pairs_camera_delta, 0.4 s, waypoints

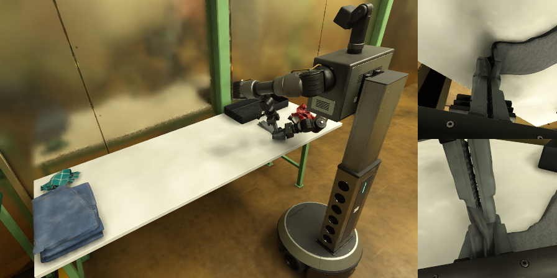R 456 -34 1682, -83 25 50, 24 -66 71, 16. L 457 -65 1657, 43 76 48, 36 -63 69, 4. Base. Camera 964, -7 -84 -54

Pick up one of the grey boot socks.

R: position x=+0 y=+0 z=+0 rotation rx=+0.0 ry=+0.0 rz=-0.1 grip=-16 | L: position x=+1 y=+0 z=-1 rotation rx=+0.0 ry=-0.2 rz=+0.0 grip=-2 | base forward=+0 left=+0 turn_left=+0.0
